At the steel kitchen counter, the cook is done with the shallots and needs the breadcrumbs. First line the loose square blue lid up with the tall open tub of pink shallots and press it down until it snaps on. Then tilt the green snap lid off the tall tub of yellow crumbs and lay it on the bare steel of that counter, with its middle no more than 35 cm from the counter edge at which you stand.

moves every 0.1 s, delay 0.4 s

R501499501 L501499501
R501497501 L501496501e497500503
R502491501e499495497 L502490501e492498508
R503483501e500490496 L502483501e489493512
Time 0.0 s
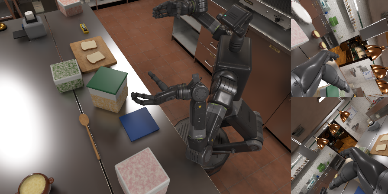C549 R526616477453500412412497547096t515488623i521606624m504606625r487607622l472604602e572655576 L499645393416485553555480581096t515512623i521394624m504394625r487393622l472396602e563718357

R503477501500500501500e501484496 L502477501e489487513
R502473501e503479496 L501472501500500501500e489481512
R501471501e503478496 L501470501e488477510
R500476501e502480496 L500476501500500500500e491481510
R499479501e502482498 L500479501e494483510
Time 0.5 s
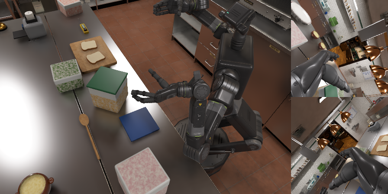C549 R526611477453500412412497547096t515488623i521606624m504606625r487607622l472604602e572652576 L499640393416485553555480581096t515512623i521394624m504394625r487393622l472396602e560716360

R499480502e502483498 L500480501e495484510
R500480502e501482498 L500479502e494484510
R501479502e501482498 L500478502e493483511
R500479502e501482498 L500479502e492483512
R500480501e500483498 L500480501e492484512
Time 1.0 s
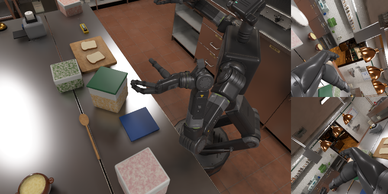C549 R526598477453500412412496547096t515488623i521606624m504606625r487607622l472604602e573641574 L499627393416485553555480581096t515512623i521394624m504394625r487393622l472396602e555705365

R500483501500500499500e499484498 L500482501e492485513
R500483501e499485498 L500483501e491486516
R500487502e499488499 L500487502e492491519
R500493502e498494500 L501492502500500500500e493496519
Re499498500 Le495499513
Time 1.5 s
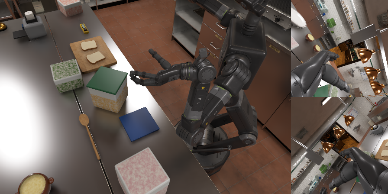C549 R526587477453500412412497547096t515488623i521606624m504606625r487607622l472604602e574632573 L499616393416485553555480581096t515512623i521394624m504394625r487393622l472396602e551696371

hold
hold
hold
L496512501493499498500t500498501i500502501m500502500r500502500l500501501
L491525501486499495500t500493501i500507501m500508500r500508500l500505503
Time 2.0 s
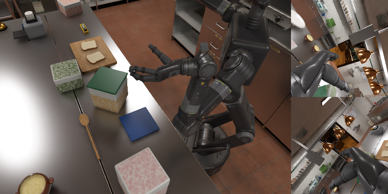C549 R525584478453500412412497547096t515488623i521606624m504606625r487607622l472604602e574627573 L498613393416485553555480581096t515512623i521394624m504394625r487393622l472396602e547693380

L489533502482499494500t500489501i500511501m500512500r500512500l500508504
L489533502482498494500t500488500i500513500m500512500r500512500l500508504
L489534502482498494500t500488500i500511500m500512500r500512500l501508504
L490534503482498494500t500488500i500511500m500512500r500512500l501507503
L491535504481498494500t500486500i500512500m500512500r500512500l501510502e528514493
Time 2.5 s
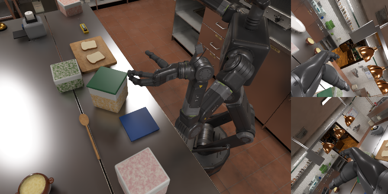C549 R525583478453500412412497547096t515488623i521606624m504606625r487607622l472604602e574627573 L496620393415496553553488584093t515507624i521400625m504399625r488398622l472399604e551696379

L492535504481499494500t500487500i500512500m500512500r500512500l500512501
L493535505482499494500t500489500i500511500m500512500r500511500l500511500
L494535505482498494500t500496500i500502500m500501500r500506500l499508500
L495535506482498494500t501482497i500509499m500505499r500504500l500506500
L496535507482498494500t500499500i500502500m500502500l500503500e523505492
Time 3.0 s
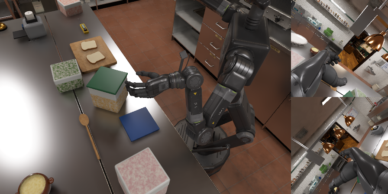C549 R525583478453500412412497547096t515488623i521606624m504606625r487607622l472604602e574627573 L490640394415523547551512585055t515488624i521419625m504418625r488418622l473413609e564706377

L497535508482498494500t500494499i500506499m500504499l500502500
L499535508482498494500t499506501i500498500m500501500
L500536509482499493500
L501536509482499493500
L502536510481498494500e517502496
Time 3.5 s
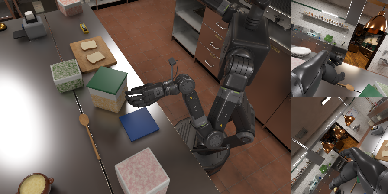C549 R525583478453500412412497547096t515488623i521606624m504606625r487607622l472604602e574627573 L487660396417545533551534579031t516474623i521429625m504427625r488427622l473425609e577711374

L504536510482498494500e515502497
L505536510482499494500e513502499
L505538511482499494500e512503501
L505536511482498494500e510503503
L506537512482498494500e508504504
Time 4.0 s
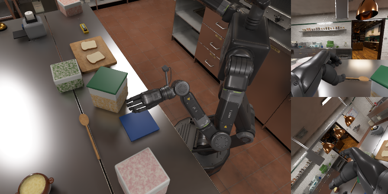C549 R525583477453500412412497547096t515488623i521606624m504606625r487607622l472604602e574627573 L487681400423562512553553566036t515478624i521428625m504427625r488427622l472425609e586713372

L506537512482499494500
L506537511482499493500
L506536511482498494500
L506533510484498495500e503505508
L504520507490499497500
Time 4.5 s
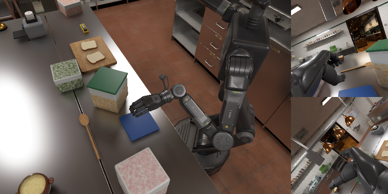C549 R526583477453500412412497547096t515488623i521606624m504606625r487607622l472604602e574627573 L490701404430570487558566548036t515478624i521427625m504427625r488427622l472425609e592714373

hold
hold
hold
hold
hold
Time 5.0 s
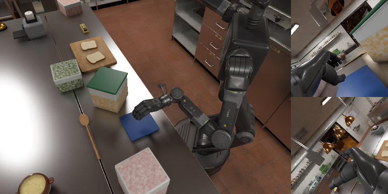C549 R525583477453500412412497547096t515488623i521606624m504606625r487607622l472604602e574627573 L493717407437570467563571531036t515478624i521427625m504427625r488427622l472425609e595717376

L500498502
hold
L501498501
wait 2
L500499501
Le492493490
Le485485482
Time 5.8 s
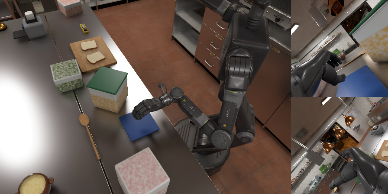C549 R525583477453500412412497547096t515488623i521606624m504606625r487607622l472604602e574627573 L493716407437570468563571532036t515478624i521427625m504427625r488427622l472425609e594717377

Le482481479
Le482481481
L501502501e485484484
L501512501500500499500e495493493
L500521500e503501500
L500522501e506504502
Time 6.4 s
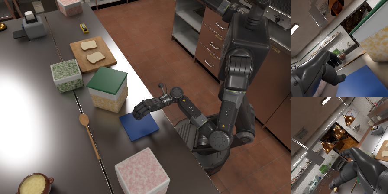C549 R525583477453500412412497547096t515488623i521606624m504606625r487607622l472604602e574627573 L493716407437570468563571531036t515478624i521427625m504427625r488427622l472425609e590712371

L501518501
L501513501
L504510502
L512505507
L521501511
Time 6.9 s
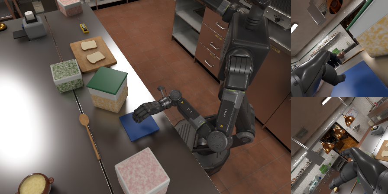C549 R525583477453500412412497547096t515488623i521606624m504606625r487607622l472604602e574627573 L492724407437571468563571532036t515478624i521427625m504427625r488427622l472425609e587709368

L526499513
L526499514t500504501
L525499514e510504503
L524500513t500504501
L525500513
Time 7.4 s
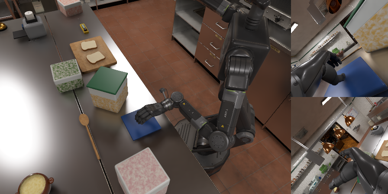C549 R525583477453500412412497547096t515488623i521606624m504606625r487607622l472604602e574627573 L497728409437571468563571532033t515476624i521427625m504427625r488427622l472425609e591711369

L525500513
L525500513t500505500
L522497512
L514488508t500506500
L512482507499500502500
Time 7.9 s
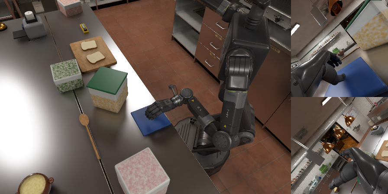C549 R526583477453500412412497547096t515488623i521606624m504606625r487607622l472604602e574627573 L510728416437571468563571532034t515477624i521427625m504427625r488427622l472425609e597714371

L523486513496500508500t500499500e508504506
L538494520493500513500t500497500
L548498525492500517500
L549502526491500518500e533509519
L542511524490500518500e525508519
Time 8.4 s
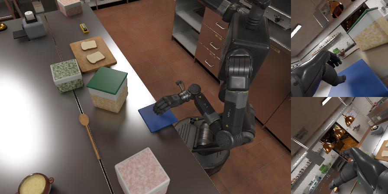C549 R526583478453500412412497547096t515488623i521606624m504606625r487607622l472604602e574627573 L520724421436570467563571531039t515482624i521427625m504427625r488427622l472425609e602716374

L530522518491500518500e510507516
L513533510492500517500e506507516
L500536503493500513500e508507517
L497523500496500507500e506504511
Le502501504
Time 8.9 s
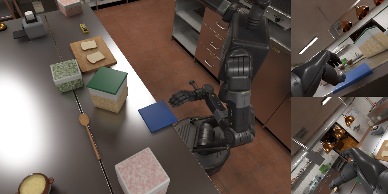C549 R526583478453500412412497547096t515488623i521606624m504606625r487607622l472604602e574627573 L542723432420544459540590520037t515479624i521427625m504427625r488427622l472425609e615720382

L500501501
hold
hold
L499499500
hold
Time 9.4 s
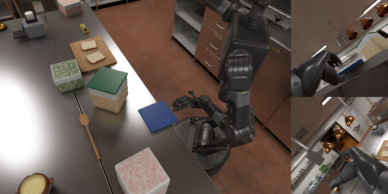C549 R526583478453500412412497547096t515488623i521606624m504606625r487607622l472604602e574627573 L545735434413523456521597511037t515479624i521427625m504427625r488427622l472425609e617723388

L499500500
L499500500
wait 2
L492500497t500499500r500501500e504500500
L486500493t500495500i500504500m500504500r500505500l500504500e506499500
L484499492500501500500e501499497
L485499492t500496500i500504500m500504500r500505500l500505500
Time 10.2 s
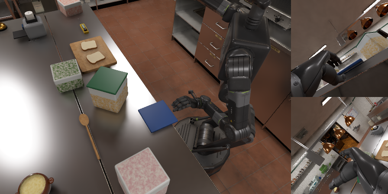C549 R526583478453500412412497547096t515488623i521606624m504606625r487607622l472604602e574627573 L544735434414524456521597511037t515479624i521427625m504427625r488427622l472425609e617723388

L489500495t500496500i500504500m500504500r500505500l500505500
L496500498t500496500i500504500m500504500r500505500l500505500
Lt500496500i500504500m500504500r500505500l500506500
Lt500496500i500504500m500504500r500505500l500506500
Lt500496500i500504500m500504500r500505500l500506500
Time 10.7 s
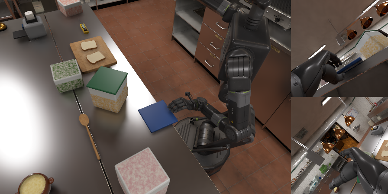C549 R526583478453500412412497547096t515488623i521606624m504606625r487607622l472604602e574627573 L537735431413524457521597511028t515474624i521432625m504432625r488432622l472430609e617722387

Lt500496500i500504500m500504500r500505500l500506500
Lt500496500i500504500m500504500r500505500l501506500
Lt500496500i500504500m500504500r500505500l501506500
Lt499500500i500504500m500504500r500501500l500506500
Li500505500m500504500
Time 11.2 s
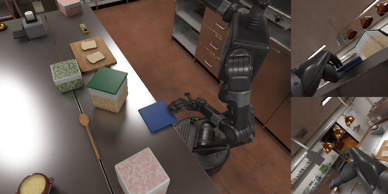C549 R526583478453500412412497547096t515488623i521606624m504606625r487607622l472604602e574627573 L537735430413524457521597511016t515469624i521438625m504438625r488440622l472439609e617722387

Li500499500m500505500
Lt500494499i500501500m500499500r500501499l500498500
Lt501488497i500503499m500500499r500502499
Lt502483495i500506498m500501498
Li500507497m500504498
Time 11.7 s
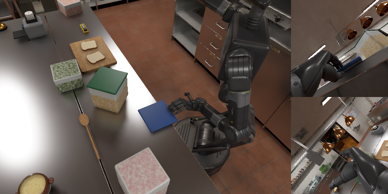C549 R526583478453500412412497547096t515488623i521606624m504606625r487607622l472604602e574627573 L537735430413524457521597511011t515469625i521443626m504443625r487443622l472447610e617722387

Li499508497m500505498l501501500
L500499501
hold
hold
L500484501
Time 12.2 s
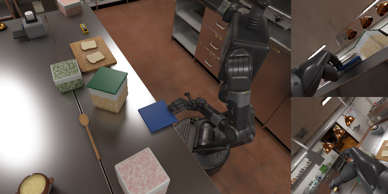C549 R526583478453500412412497547096t515488623i521606624m504606625r487607622l472604602e574627573 L537735430413524457521597511008t515466624i521443625m504442625r487444621l472445610e617722387

L499469500
L495460494
L489459488
L479460480
L472461474500499500500
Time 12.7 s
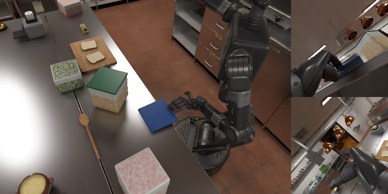C549 R526583478453500412412497547096t515488623i521606624m504606625r487607622l472604602e574627573 L537731431413524456521597511008t515465624i521442625m504443625r487444621l473446610e617722386

L469461471
L469461471t500488496
L470460471499499501500
L471460471
L472460468500499500500e478477474
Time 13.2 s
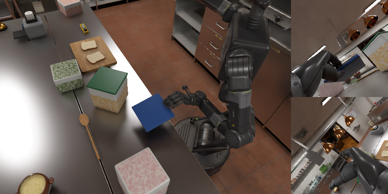C549 R526583478453500412412497547096t515488623i521606624m504606625r487607622l472604602e574627573 L528710421414525456522597511007t516465624i521442626m504443625r487444621l473446610e613717377

L474462466500499500500e480472472
L477464463500498500500e485467471
L480465459
L487468455
L494473451500498501500
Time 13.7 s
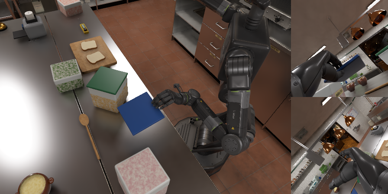C549 R526583477453500412412497547096t515488623i521606624m504606625r487607622l472604602e574627573 L512690404414525455522597511007t516465624i521442626m504443625r487444621l473446610e603708364

L501480448
L508488446e552485497
L516496445499498500500e564506514
L521502445499497500500e566520527
L524508447e559526537
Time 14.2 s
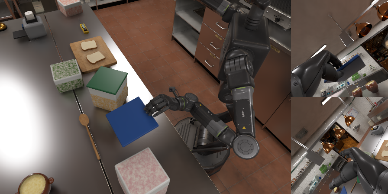C549 R525583477453500412412497547096t515488623i521606624m504606625r487607622l472604602e574627573 L504674381415525454522597512007t516465624i521442626m504443625r487444621l473446610e602687348

L525512450500498501500t499489497i500509497e550530543
L524514456e536532545
L521514463500499500500e523528539
L512510479
L503504493
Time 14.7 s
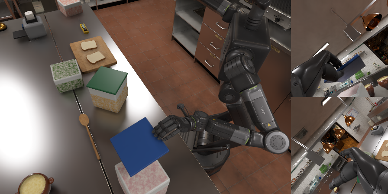C549 R526583477453500412412497547096t515488623i521606624m504606625r487607622l472604602e574627573 L514674352416524451522597512007t516465624i521442626m504443625r487444621l473446610e633689356

L499499500
hold
hold
hold
L499498503
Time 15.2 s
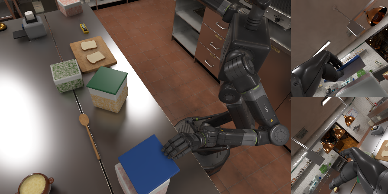C549 R526583477453500412412497547096t515488623i521606624m504606625r487607622l472604602e574627573 L521680339417524451521597512008t515465624i521442626m504443625r487444621l473446610e644700371

hold
hold
hold
L499507502
L499516502
L499522501
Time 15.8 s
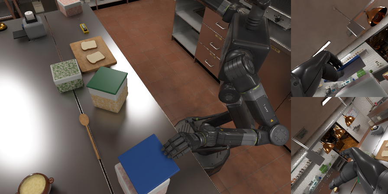C549 R526583477453500412412497547096t515488623i521606624m504606625r487607622l472604602e574627573 L521679340417524451521597512008t515465624i521442626m504443625r487444621l473446610e644700371

L499522501e500506508
L500521502e500503504
L500519502
L500512501
L499503501
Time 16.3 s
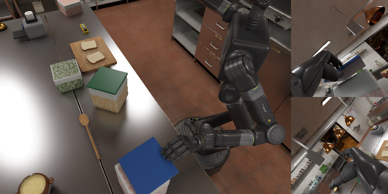C549 R526583477453500412412497547096t515488623i521606624m504606625r487607622l472604602e574627573 L520686340417524450521597512008t515465624i521442626m504443625r487444621l473446610e643703374

hold
hold
hold
hold
L500499501
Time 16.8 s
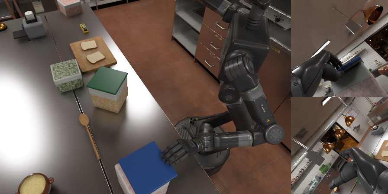C549 R526583477453500412412497547096t515488623i521606624m504606625r487607622l472604602e574627573 L521693340417524450521597512008t514466625i521443625m504443625r487444621l473446610e643704376

L500499500
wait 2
Lt501487496
hold
Lt500493498i500504499m500502499r500501500
Lt499500500i500501500m500501500r500501500
Lt500501500i500499500m500499500r500499500l500499500
Lt500501500i500498500m500498500r500498500l500498500
Lt500501500i500497500m500497500r500497500l500497500
Lt500502500i500497500m500497500r500496500l500496500
Lt500507499i500491500m500492500r500490500l500492500
Lt501510499i500488500m500488500r500490500l500484500
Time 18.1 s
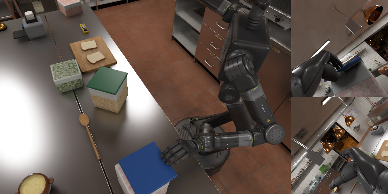C549 R526583477453500412412497547096t515488623i521606624m504606625r487607622l472604602e574627573 L521693339417524451521597512011t514469625i521443626m504442625r487443622l473446610e643704375

Li500489500r500489500
Ll500489500
hold
hold
hold
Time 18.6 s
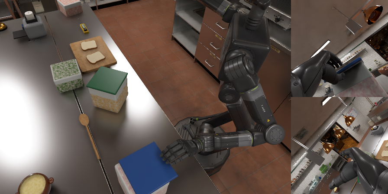C549 R526583477453500412412497547096t515488623i521606624m504606625r487607622l472604602e574627573 L521693340417524451521597512029t515476624i521432626m504432625r487433622l473433610e643704375

hold
L503499504t500499500
L511499508
L517497512
L518493513
L514493510
L507496505
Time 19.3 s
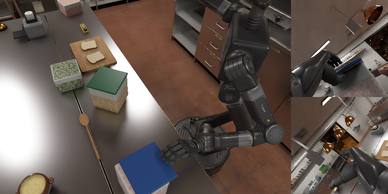C549 R526583477453500412412497547096t515488623i521606624m504606625r487607622l472604602e574627573 L521693340417524451521597512036t515479624i521428626m504428625r487428622l473426610e644704376

hold
hold
hold
Lt504498501i500496500m500499500
L499498502t528485498i501477499m500486503r500495501l500499499
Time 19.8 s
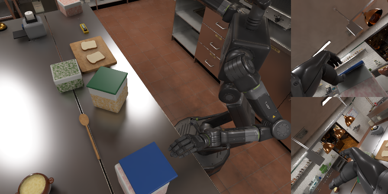C549 R526583478453500412412497547096t515488623i521606624m504606625r487607622l472604602e574627573 L529691344417524451521597512036t515478624i521428626m504428625r487428622l473426610e651701380

Lt548464486i503454491m500459502r499475501l497490498
Lt548445468i504445480m500441492r497453495l493476494
Lt522437456i504457477m501440479r496441481l490465487
Lt495449461i502476483r497454476l491467483
Lt486470478r498475481l494475482
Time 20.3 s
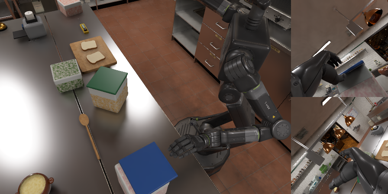C549 R526583477453500412412497547096t515488623i521606624m504606625r487607622l472604602e574627573 L529691344417524451521597512037t523476625i521421626m504425626r487427622l473425610e651701380

Lt490489492i501493494m500490491r499489490l497488489
Lt494496499i501495495m500493493l499495494
L493500498502500497500t496498500l500498497
L480500492505500491500r500499499l500498498e485503488
L469498487507500487500r500499498e478485463
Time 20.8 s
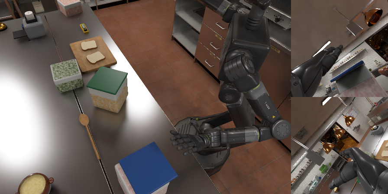C549 R526583477453500412412497547096t515488623i521606624m504606625r487607622l472604602e574627573 L528691344417524451521597512028t562400576i526361602m504353609r483359602l461383592e651701380

L464498486509500485500t501500500e472465443
L462500484510500483500e466458442
L461502484510500481500r500499498e461460450
L462500486509500482500t499500500e458463459
L463500487509499482500e457465466
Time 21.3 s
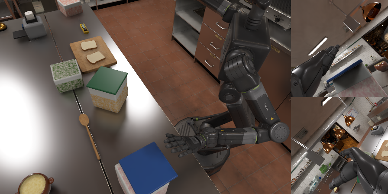C549 R526583477453500412412497547096t515488623i521606624m504606625r487607622l472604602e574627573 L522691341420536453531593518030t556396575i527356597m504346602r482354597l460377585e646700373

L463503485509499484500t499500500e457476476
L460508481507500488500r500497497e456493487
L460511479504500492500e457504494
L464512480503500494500e461504497
L473511485502500496500r499498497
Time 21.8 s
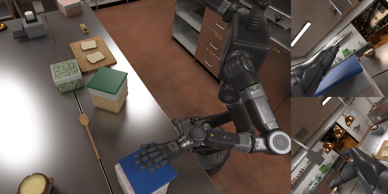C549 R526583477453500412412497547096t515488623i521606624m504606625r487607622l472604602e574627573 L502694332436566462557575533030t556396575i527356597m504346602r483357600l460377585e626680349

L485508492r500499499
L495507498r499500500
L500506500500499500500r500501501
L498505498r500500499
L492503495r500500499
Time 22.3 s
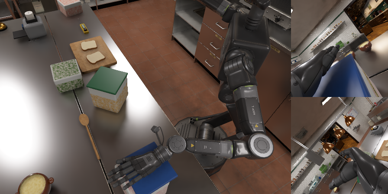C549 R525583477453500412412497547096t515488623i521606624m504606625r487607622l472604602e574627573 L484700323447579469568562539030t556396574i527356597m504346602r483354597l460377585e606678344

L488501493r500501500
L486500492r500501501
L489500494
hold
hold
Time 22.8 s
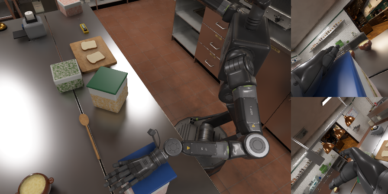C549 R526583478453500412412497547096t515488623i521606624m504606625r487607622l472604602e574627574 L481703321447579469568561540030t556396574i527356597m504346602r482354596l460377585e602679345

hold
L501504500
L501509501
L501513500
L501517500
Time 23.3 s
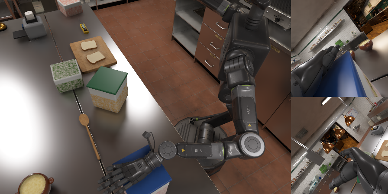C549 R525583477453500412412497547096t515488623i521606624m504606625r487607622l472604602e574627573 L477703318448579469568561540030t556396574i527356597m504346602r482355597l460377585e598677344

L501519499e503518506
L501521498
R495501500 L501521497
hold
L502521497
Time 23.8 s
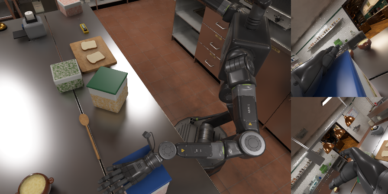C549 R527583478453500412412497547096t515488623i521606624m504606625r487607622l472604602e574627573 L477704319450582471571558541030t556396574i527356597m504346602r482355597l460377585e597674343

R496500498 L504521495
hold
hold
L506507494
L506493494
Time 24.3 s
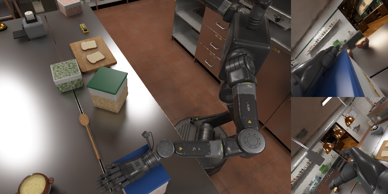C549 R526583478453500412412497547096t515488623i521606624m504606625r487607622l472604602e574628573 L476705320452582467574557535030t556396574i527356597m504346602r482355597l460377585e594671342

L507475495
L509458499496498510500
L516454509494500509500e519508502
L522456515494500510500e524511504
L525457516494500510500e525513505
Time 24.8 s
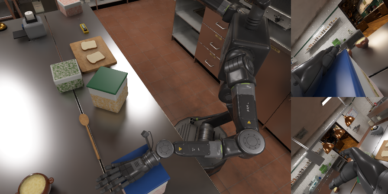C549 R525583477453500412412497547096t515488623i521606624m504606625r487607622l472604602e574628573 L476705320453583471573555540030t556396574i527356597m504346602r482355597l460377585e596672343

L523460515494500509500e522513506
L519467512495500508500e518507504
L515473510496500506500e513504503
L509485507
hold
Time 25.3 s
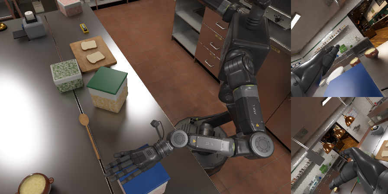C549 R526583478453500412412497547096t515488623i521606624m504606625r487607622l472604602e574627574 L485683323440572465562569537030t556396574i527356597m504346602r482355597l460377585e607677344

hold
hold
hold
hold
Lt503502501i499502502m500501502
